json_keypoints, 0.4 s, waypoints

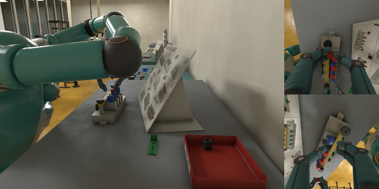R 378 -26 125, -11 19 -98, -98 -17 7, 25, tips 0 -21 145, 12 21 147, -12 20 146. L 417 147 135, 1 0 -100, 95 -30 1, 6, tips 0 12 145, 12 -10 146, -12 -13 147. Base. Camera 321 -855 317, 21 94 -27, 98 -22 -2
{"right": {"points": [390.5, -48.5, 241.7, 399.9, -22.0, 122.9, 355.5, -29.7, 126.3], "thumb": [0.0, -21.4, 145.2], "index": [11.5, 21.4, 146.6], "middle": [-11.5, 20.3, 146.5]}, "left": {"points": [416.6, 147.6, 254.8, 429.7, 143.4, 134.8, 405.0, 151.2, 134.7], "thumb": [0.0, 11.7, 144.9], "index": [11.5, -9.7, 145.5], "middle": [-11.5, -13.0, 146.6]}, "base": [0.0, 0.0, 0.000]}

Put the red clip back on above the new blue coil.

{"right": {"points": [389.8, -66.8, 250.7, 398.1, -61.7, 128.9, 361.6, -35.0, 136.2], "thumb": [0.0, -21.6, 145.2], "middle": [-11.5, 20.1, 146.4]}, "left": {"points": [416.7, 147.2, 254.8, 426.9, 144.0, 134.9, 407.8, 150.0, 134.7], "thumb": [0.0, 1.2, 140.5], "index": [11.5, -3.3, 143.2], "middle": [-11.5, -2.9, 142.6]}}
